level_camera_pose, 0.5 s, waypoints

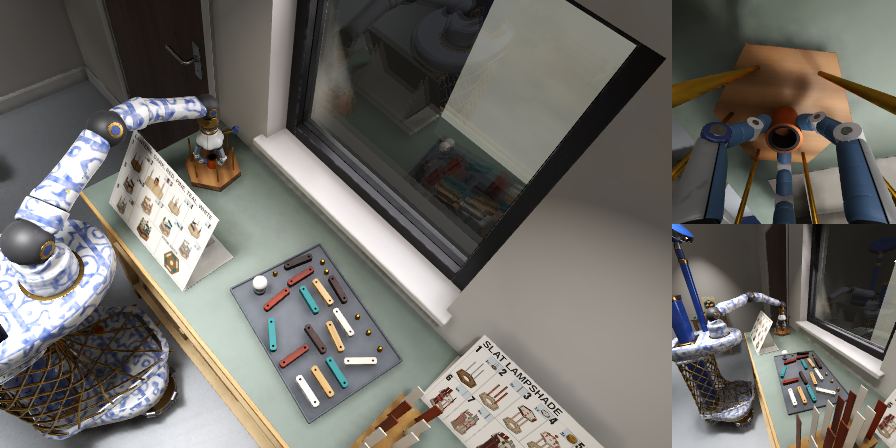R -236 1356 1112, 0 100 1, -5 1 -100, 33, tips 0 -24 146, 21 12 146, -21 13 146. Base. Camera 1423, 13 83 54, 99 -15 0
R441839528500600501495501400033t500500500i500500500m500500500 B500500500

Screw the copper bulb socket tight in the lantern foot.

R441839528500600501496501400040t500497500i504502501m497501500
